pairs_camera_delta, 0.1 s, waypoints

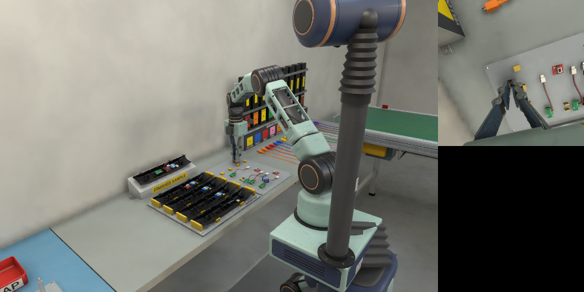R 81 54 1517, 3 93 37, 70 24 -67, 8. Base. Camera 1448, -3 -93 -37

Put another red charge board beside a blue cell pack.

position x=-9 y=-37 z=-31 rotation rx=+0.1 ry=+0.0 rz=+0.0 grip=-8 | base forward=+0 left=+0 turn_left=+0.0
